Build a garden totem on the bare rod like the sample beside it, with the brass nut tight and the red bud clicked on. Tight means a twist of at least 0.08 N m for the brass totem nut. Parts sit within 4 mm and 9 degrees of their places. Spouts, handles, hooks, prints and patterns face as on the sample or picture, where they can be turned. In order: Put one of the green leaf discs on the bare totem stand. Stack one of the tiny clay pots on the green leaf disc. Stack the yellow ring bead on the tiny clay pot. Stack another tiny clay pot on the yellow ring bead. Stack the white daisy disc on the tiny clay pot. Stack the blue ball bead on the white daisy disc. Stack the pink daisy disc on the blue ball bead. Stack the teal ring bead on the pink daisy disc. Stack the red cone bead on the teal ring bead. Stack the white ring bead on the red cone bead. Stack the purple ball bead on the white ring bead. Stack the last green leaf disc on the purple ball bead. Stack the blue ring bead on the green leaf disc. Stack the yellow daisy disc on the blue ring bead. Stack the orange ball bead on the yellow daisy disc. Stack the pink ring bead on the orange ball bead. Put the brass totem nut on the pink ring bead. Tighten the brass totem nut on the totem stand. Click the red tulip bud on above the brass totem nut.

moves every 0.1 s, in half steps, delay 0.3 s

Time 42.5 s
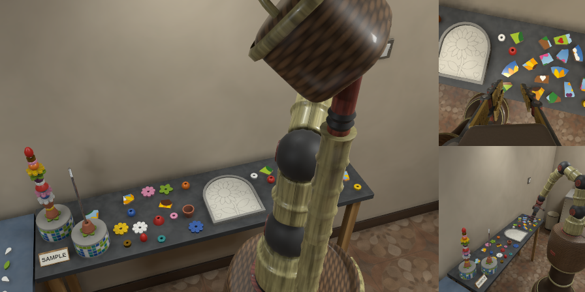C540 R566794547486597521585501552043e556640476

R608522523498504496500
R608522523498506496500
R607524524
R605526523498504499500
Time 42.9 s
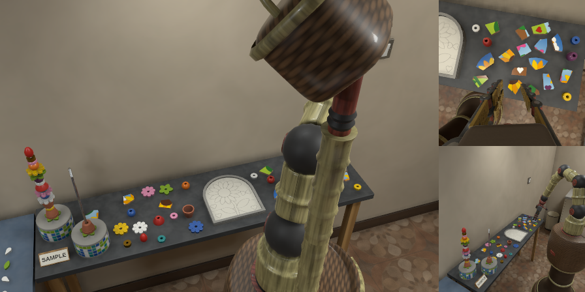C540 R592799553487597521587501550043e572649482

R605526523498504499500
R602528523500504497500
R595528522500504497500
R582528519500504497500
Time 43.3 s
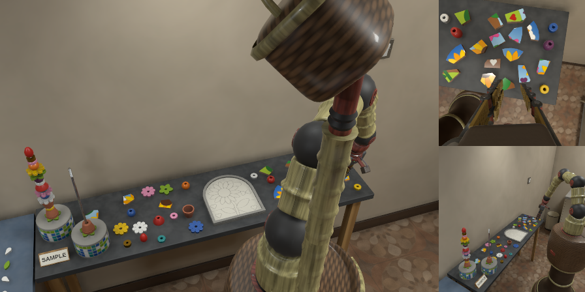C540 R615806558488597519588502547043e585660487

R560524513500504497500
R536520508500504497500
R514510505
hold
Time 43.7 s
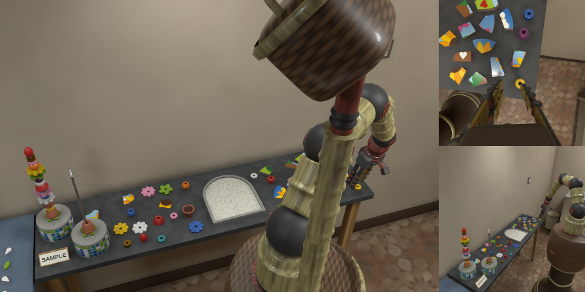C540 R632812562489598519589502545043e593669490

R498496499
hold
hold
hold
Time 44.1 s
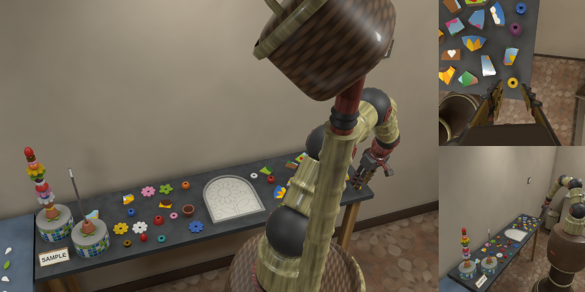C540 R636814563490598519590501544043e596673491

R496496499
R492496501
hold
hold
hold
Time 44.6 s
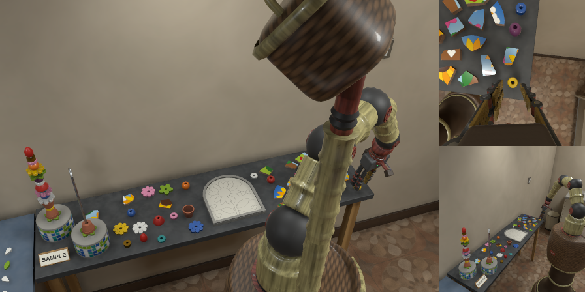C540 R635814563490598519590501544043e596673491

R496506507
R495516514
R495524514
R498522509501500498495
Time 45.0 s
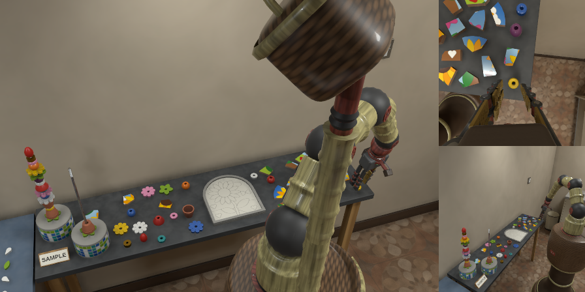C540 R635814563490598519590501544043e595673491

R496518502
R497512497
hold
hold
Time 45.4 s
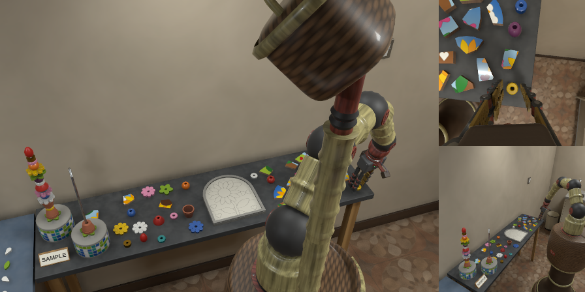C540 R635820566490598519590501544043e596678494

hold
R500500500500500497481
hold
hold
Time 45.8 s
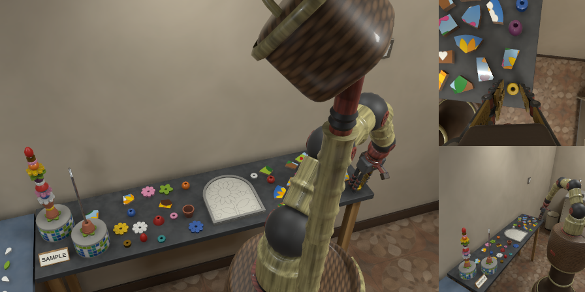C540 R634821566490598519590501543038e596679494

hold
hold
hold
hold
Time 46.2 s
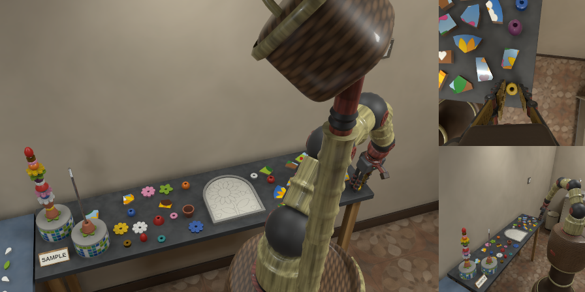C540 R635821566491598518590500543029e596679494

hold
R494480498
R484460494501498498500
R458444487
R432442478500498500500
R412444471499496502500
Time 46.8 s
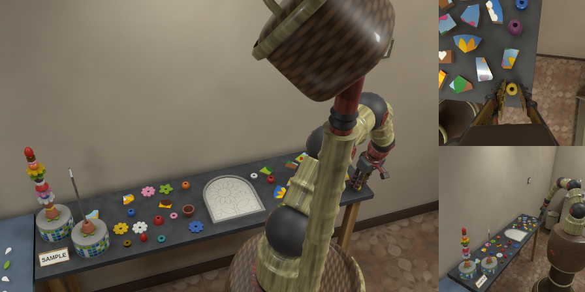C540 R634819566491598519590500544029e595675493

R404446470
R400450468
R397454469499498502500
R397454469
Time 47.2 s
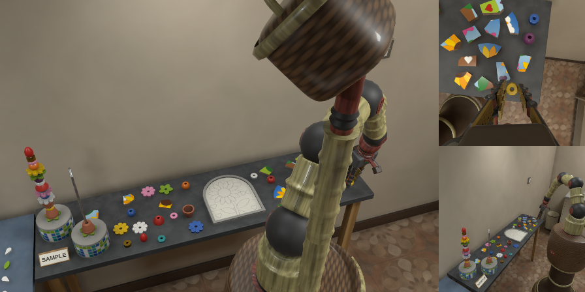C540 R619807561491598519589499546029e584660488

R397456469499498502500
R397456469500496503500
R394458469
R396458470499498502500
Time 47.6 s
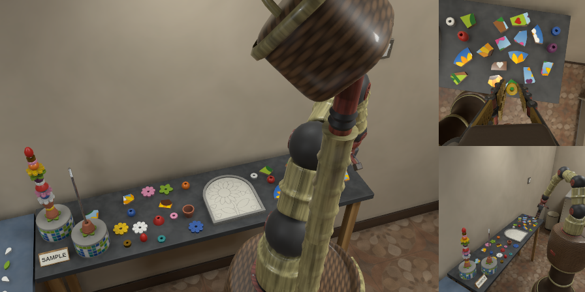C540 R600799555491598519589499546029e574650484

R396460470499496502500
R396458470
R396458470499496502500
R396458470
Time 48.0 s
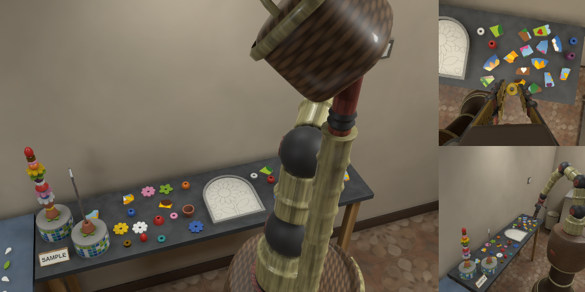C540 R576789548491598519588499548029e558637475

R396460470499496504500
R396460470499496504500
R396458473499496502500
R396458473499496502500
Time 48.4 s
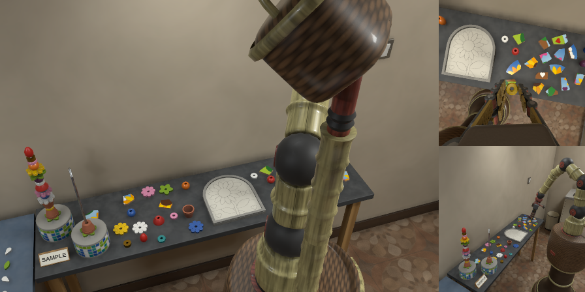C540 R553781542491598518587499550029e546629467

R396458473500496503500
R397458471500496503500
R396458470499494502500
R396458473
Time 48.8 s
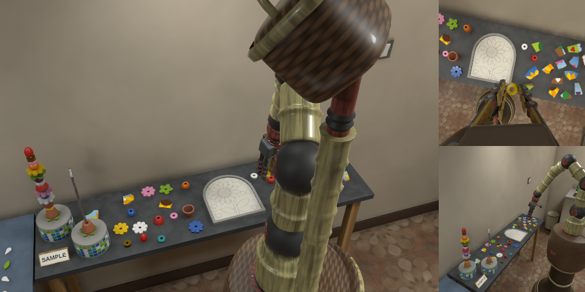C540 R531773536490598518585499552029e537623459

R402462475500496503500
R439474484
R478488492
hold
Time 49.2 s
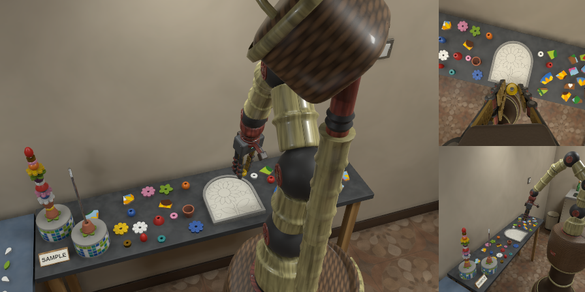C540 R509765531490598518584499555029e530618451

R502496501499500502500
hold
hold
hold
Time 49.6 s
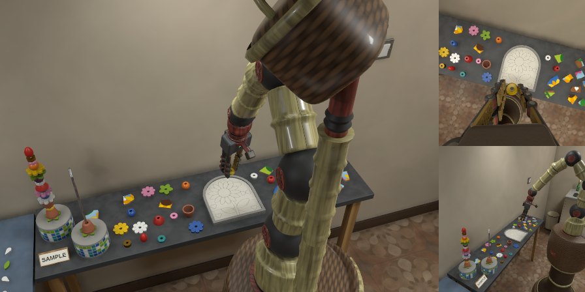C540 R504763530488598518583500556029e529618450

R503496497
R481488491500498500500
R441474480500496500500
R407462472
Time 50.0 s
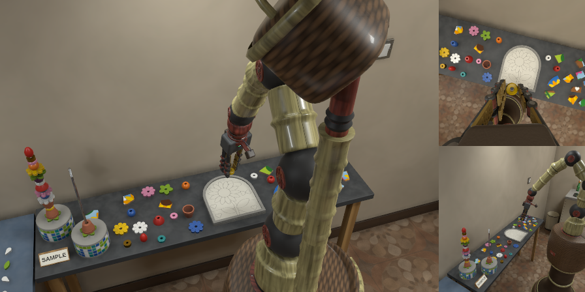C540 R503763530488598517583500555029e529618450

R394458469500496500500
R394458469499496502500
R397458471500496503500
R399460470500496503500
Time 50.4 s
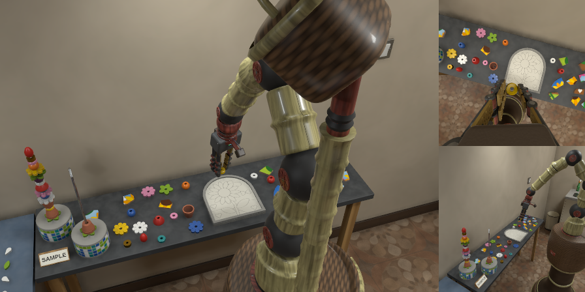C540 R489758526489598518582499557029e525616446

R397458471500494503500
R396460470
R396460470499496502500
R396460470499496502500
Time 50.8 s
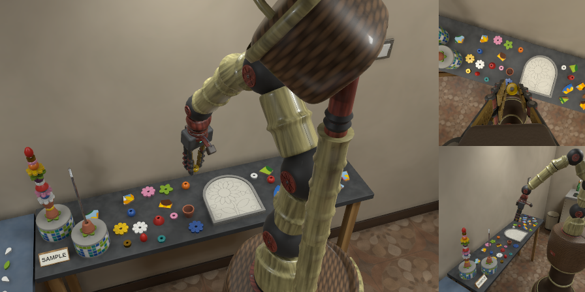C540 R467750520489598518580499559029e520614443

R396460470499496502500
R396460470
R397462471500496503500
R397462471500496503500
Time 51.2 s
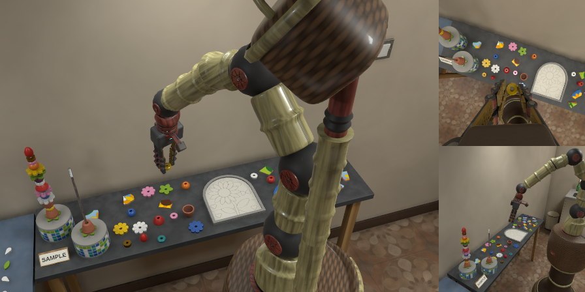C540 R445742514488598517579499562029e513615442

R397462469499496502500
R397462469499496502500
R397464469
R397466469500496503500
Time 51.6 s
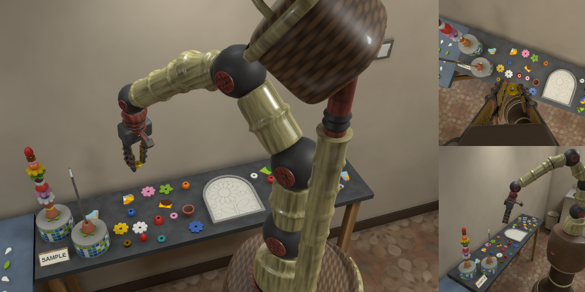C540 R425736509488598517577499563029e506616443

R397466469
R402470473500496503500
R409474474
R426484478500496503500
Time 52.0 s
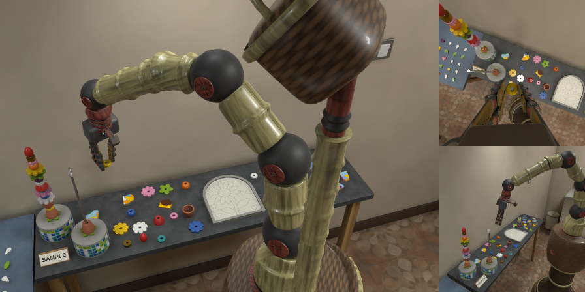C540 R402729503488598516576499565029e494619444

R445494484500496503500
R470502489
hold
hold
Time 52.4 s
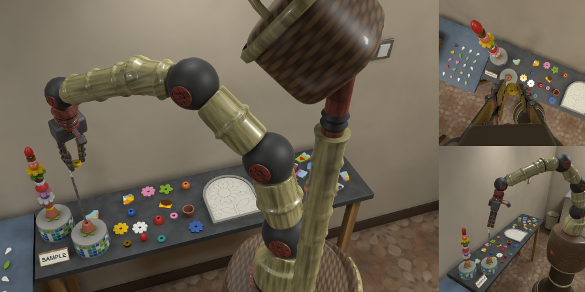C540 R381724497487598516574499567029e481625444

hold
hold
hold
R504498501
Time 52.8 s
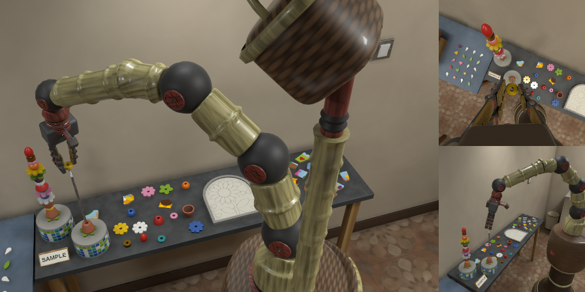C540 R378724496486598516574500568029e480625444

R506498502
hold
hold
hold
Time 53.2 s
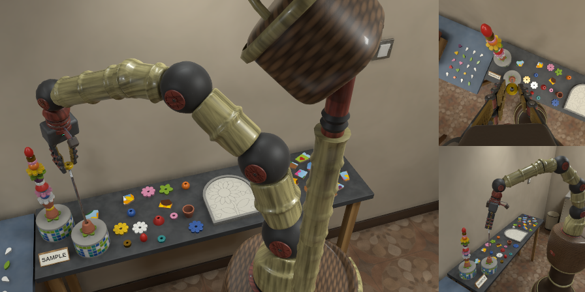C540 R378725496486598516574500568029e480625444

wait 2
R503498500
R503502500
R503504500
R503506500
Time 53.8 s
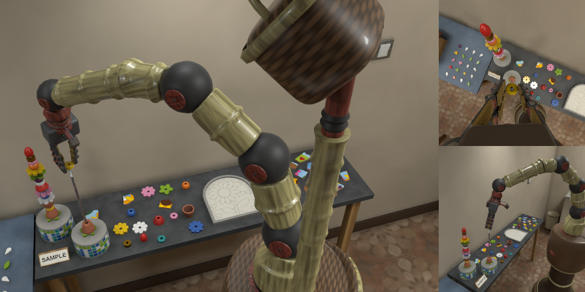C540 R378725497486598516574500568029e480625445

R503504500
R503504500
R503504500
R503506500
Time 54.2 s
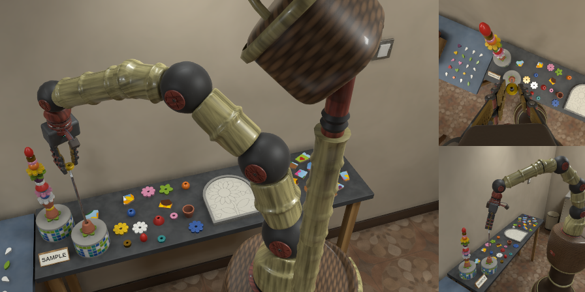C540 R378726497486598516574500568029e480626445

R504506501
hold
hold
R503498500
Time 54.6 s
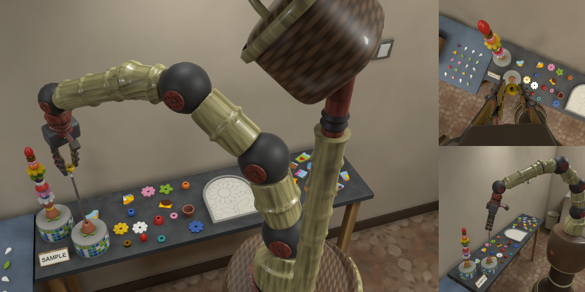C540 R378728497486598516574500568029e479626445

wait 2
R503516500502500501500
R503542500505500504500
R503570500511498509500
R504586498517500517500
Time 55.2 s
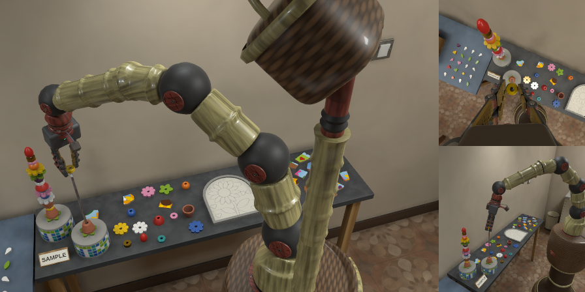C540 R378729497486598516574500568029e479626445

R505596497515500516500
R505596497511500512500
R501598498
R501600498
